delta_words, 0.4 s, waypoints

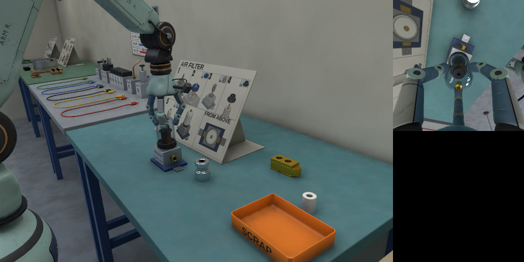R -109 304 892, 0 100 1, -90 0 -43, 48, tips 0 -29 146, 26 15 146, -31 18 146. Base. Camera 439, -2 35 94, 100 6 0

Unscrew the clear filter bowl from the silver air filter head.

R left 2 away 2 ccw 10 close 14t500527488i468484481m533480483 B500500500
